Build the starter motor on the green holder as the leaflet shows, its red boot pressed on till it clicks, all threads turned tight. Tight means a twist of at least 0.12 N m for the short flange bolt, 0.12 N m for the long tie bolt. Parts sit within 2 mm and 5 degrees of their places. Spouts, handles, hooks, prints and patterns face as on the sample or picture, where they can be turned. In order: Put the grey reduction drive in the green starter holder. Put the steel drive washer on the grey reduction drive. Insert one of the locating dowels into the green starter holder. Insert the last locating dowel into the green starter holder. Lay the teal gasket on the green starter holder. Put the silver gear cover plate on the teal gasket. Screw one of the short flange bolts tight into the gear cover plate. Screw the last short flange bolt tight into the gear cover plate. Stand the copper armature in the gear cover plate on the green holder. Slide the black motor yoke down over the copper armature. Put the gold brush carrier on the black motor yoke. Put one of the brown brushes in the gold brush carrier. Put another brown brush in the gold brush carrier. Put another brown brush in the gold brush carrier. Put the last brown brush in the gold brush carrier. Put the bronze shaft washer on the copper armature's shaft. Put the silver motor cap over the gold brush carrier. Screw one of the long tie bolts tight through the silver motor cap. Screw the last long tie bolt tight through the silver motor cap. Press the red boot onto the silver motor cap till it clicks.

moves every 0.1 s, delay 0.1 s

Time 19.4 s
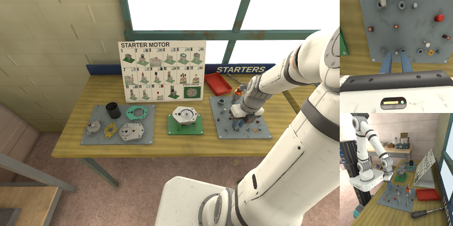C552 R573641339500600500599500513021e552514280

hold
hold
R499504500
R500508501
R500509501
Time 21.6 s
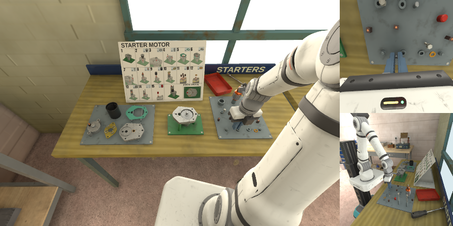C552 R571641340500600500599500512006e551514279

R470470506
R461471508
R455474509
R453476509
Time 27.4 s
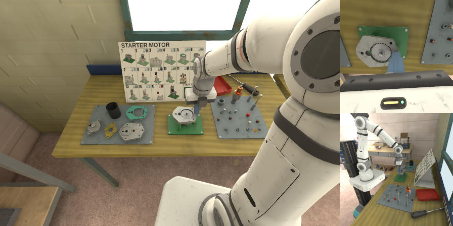C552 R527627349501600501599499512000e539512276

R500503500
R500498500499500500519
R500496500
R500495500
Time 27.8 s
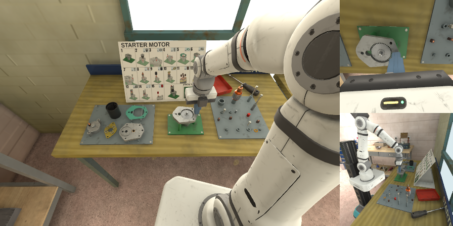C552 R527626349501600500599499512003e539512275

hold
hold
hold
hold
hold
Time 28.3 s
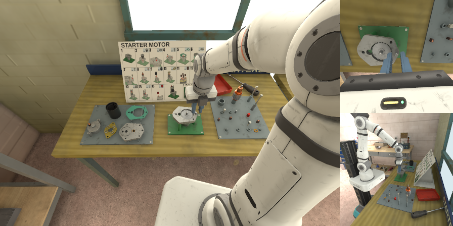C552 R527626349501600500599499512019e539512274

R500498500
R500495501500501500503
R503492501500507500500
R507490502500513500500
R514491504500517500500
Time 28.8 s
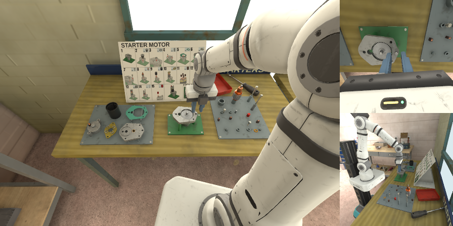C552 R528623349501600499600499505022e539512273

R520494506500518500500
R526498508500518500500
R531500509500518500500
R536503511500518500500
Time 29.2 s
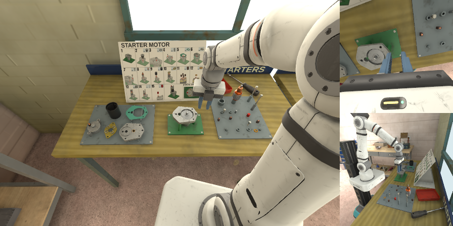C552 R537621352500600499598500479022e542512274

R539505512500518500500
R541508513500518499500
R542510513500518499500
R542511512500519499500
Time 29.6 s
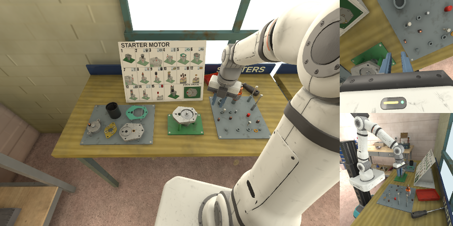C552 R554624357500600499589499453022e546514281

R541512512501519500500
R537514511501518500500
R534515511500518499500
R530515509500518499500
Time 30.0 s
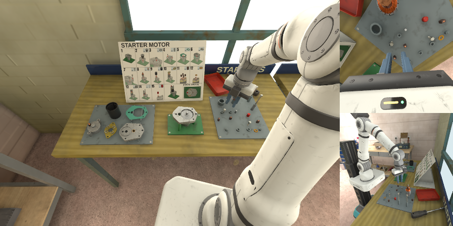C552 R571629362500600500572500431022e552517290

R525515508500518499500
R517516505500518500500
R510516503500517500500
R505515501500510500500
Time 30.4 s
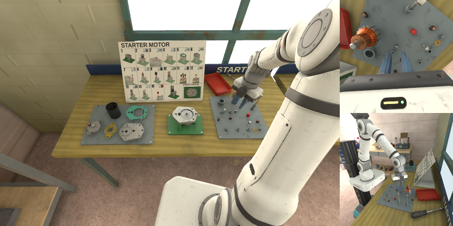C552 R580636365500600499551499414022e557520296

R502514500
R500510500
R500505500501500499500
R499501500
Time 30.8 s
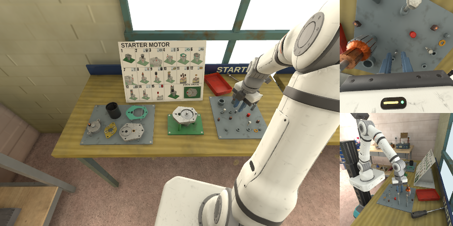C552 R581641365500600499546499411022e558522298

R499500500500500500500
hold
hold
R501503500
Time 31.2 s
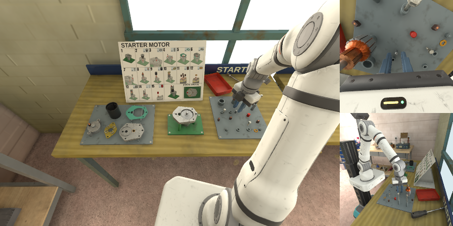C552 R581642365500600499546499411022e558522298

R501508500
R500511500
R500510500
R500506499
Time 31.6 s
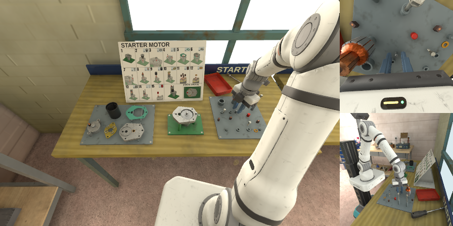C552 R581645365500600499546499411022e559523301

hold
hold
R500499500500500500478
hold
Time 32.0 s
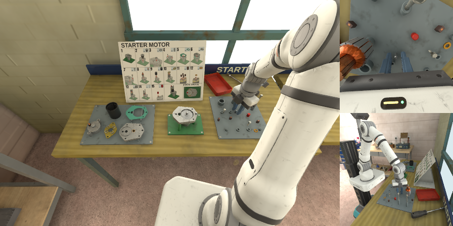C552 R581646365500600499546499411022e559523301

hold
hold
hold
hold
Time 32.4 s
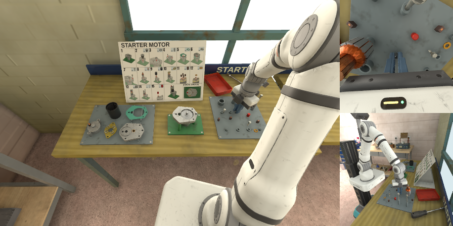C552 R581646365500600499546499411006e559523301

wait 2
R500495500
R499490500
R499482500
R498477499
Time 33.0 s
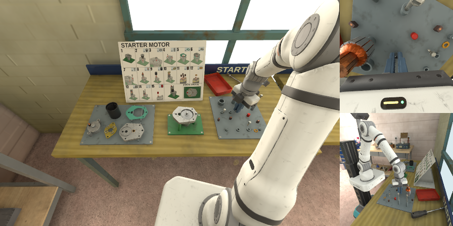C552 R581643365500600499546499411006e558522299

R488474497
R476474495
R462475492
R453478490
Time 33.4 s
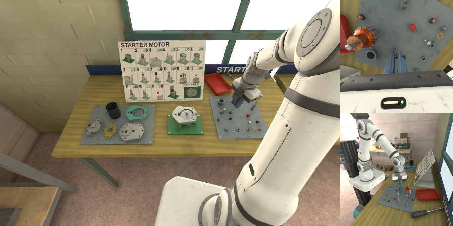C552 R574632364501600500546499411006e552517290

R448481488
R448484488
R447486488
R446487488
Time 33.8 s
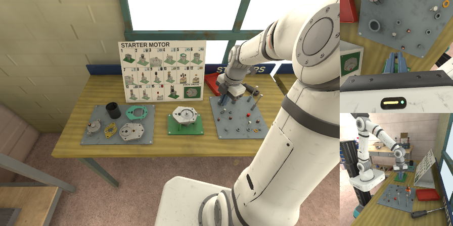C552 R552624359501600500546499411006e544513280

R446489489
R446491488
R445493488
R446495488
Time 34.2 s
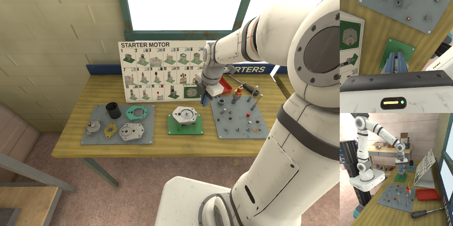C552 R529620354501600500546499411006e539512275

R450499489
R455504491
R467510494
R480513496
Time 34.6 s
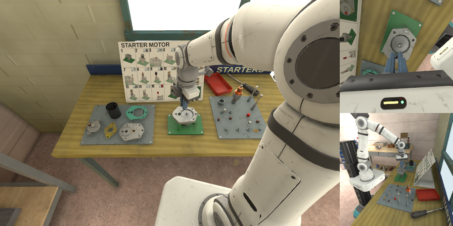C552 R508620349501600500546499411006e534512275

R491510498
R497505500
R500502501
hold
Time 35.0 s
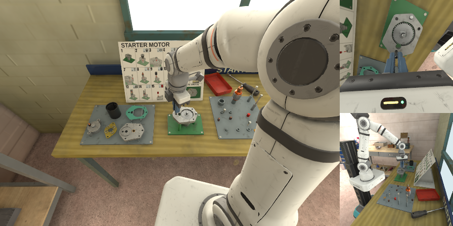C552 R505624349501600500546499411006e533513277

hold
hold
R500503500
R500506499
R500508499
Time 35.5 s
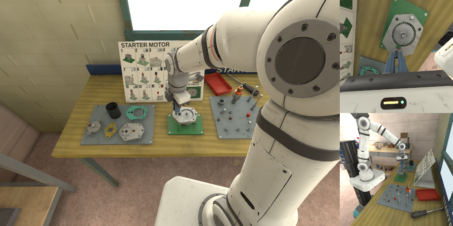C552 R505625349501600500546499411006e533513277

R500509500
R500510500
R500511500
R500515500
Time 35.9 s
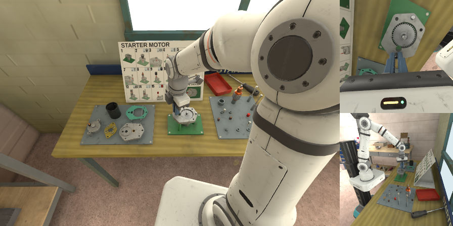C552 R505627349500600500546500411006e532514280

R500514500
R500512500
hold
R500509500
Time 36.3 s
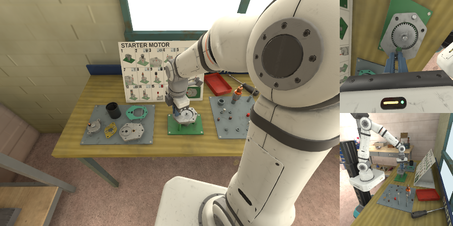C552 R505630349501600500546500411007e532514280

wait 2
R500507500
R500504500
R500502500
R500501500500500500510
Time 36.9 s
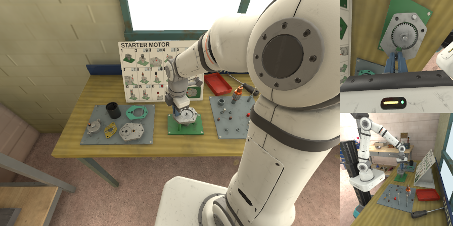C552 R505629349501600500546499411006e532514280

R500500500500500500507
hold
hold
hold
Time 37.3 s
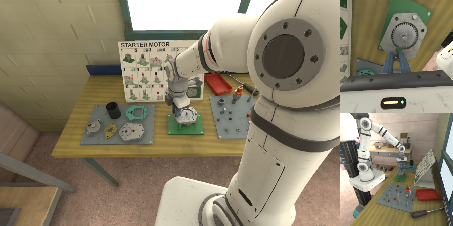C552 R505629349501600500546499411014e532514280

hold
R500496500
R500491500
R500490500
R500492500
R500496500
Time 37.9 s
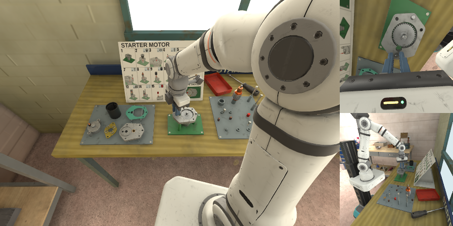C552 R505626349501600500546500411013e533513278

R500498500
hold
R500500500500500500487
hold
hold
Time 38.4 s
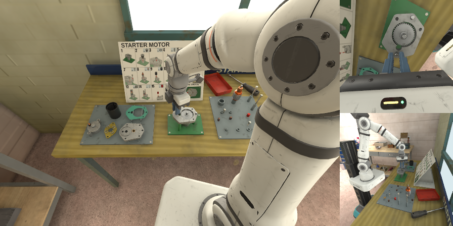C552 R505625349501600500546500411013e533513278

hold
hold
hold
R500502500
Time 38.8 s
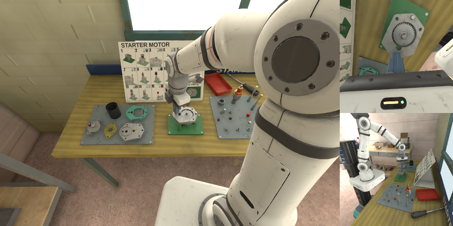C552 R505626349501600500546500411000e533513278

R500505500
R501507500
R501508499
R500512499
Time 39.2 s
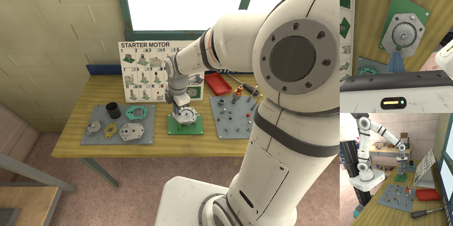C552 R505626349500600500546500411000e533513278

R500515500
R500515500
hold
hold
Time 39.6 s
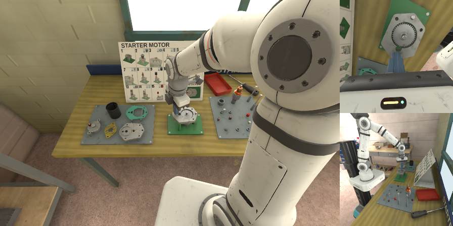C552 R505627349500600500546500411000e532513279

R500510500
R500507500
R500502500500500500500
R500498500500500500519
R500496500
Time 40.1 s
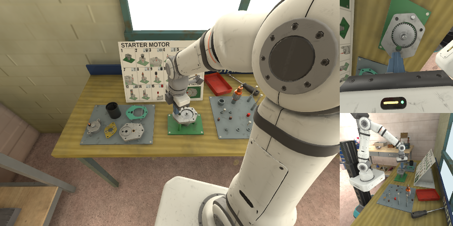C552 R505627349500600500546500411000e533513278

R500495500
hold
hold
hold
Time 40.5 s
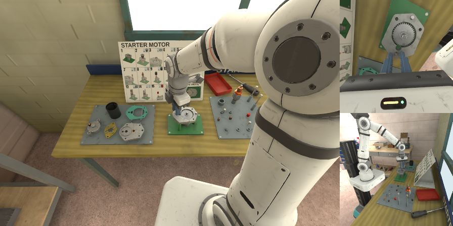C552 R505626349500600500546500411019e533513277

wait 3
R500497500
R499494500500501500507
R493491501500503500500
R485490502500506500500
